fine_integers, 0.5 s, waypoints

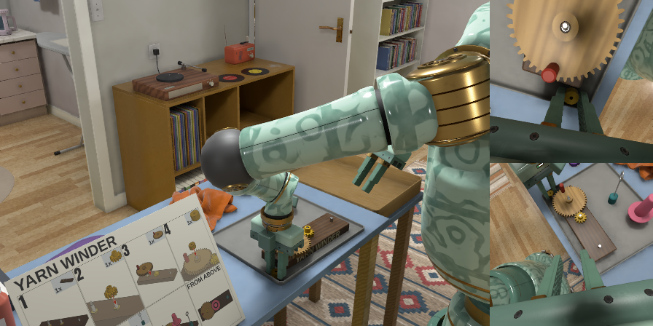R 352 -59 160, 22 53 -82, 93 -38 0, 27. L 405 188 21, -1 0 -100, -100 -6 1, 20. Camera -172 878 712, 63 -65 -43, -72 -69 -1
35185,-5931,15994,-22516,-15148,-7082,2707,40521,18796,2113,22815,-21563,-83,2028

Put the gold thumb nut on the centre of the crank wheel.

35195,-5876,16073,-22454,-15129,-7138,2707,40832,17967,6742,24038,-20193,6,3
